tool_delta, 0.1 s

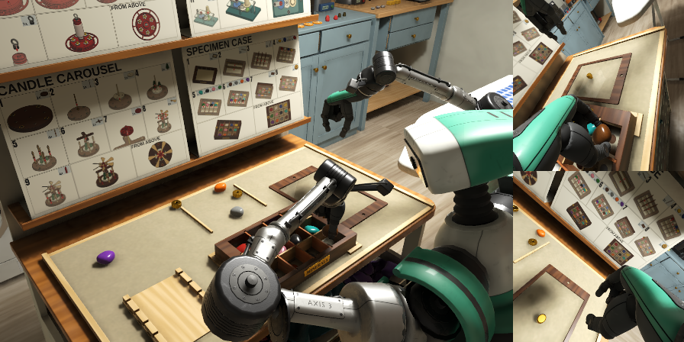R 220 525 1132, -2 100 0, -72 -2 69, 19, tips 15 23 124, 15 71 125, 6 43 74, -9 40 66, -21 39 59. L 177 641 844, 1 100 0, -7 0 -100, 15, tips 15 -25 124, 15 -65 125, 7 -45 63, -10 -42 56, -22 -42 51. Base. Camera 709, 0 50 87, 100 -1 0

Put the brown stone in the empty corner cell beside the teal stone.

R500500500500500500501t500500500i500500500m500500500r500500500l500500500 L500499515500500500485t501489497i502510497m500500501r500500500l500500500 B500500500
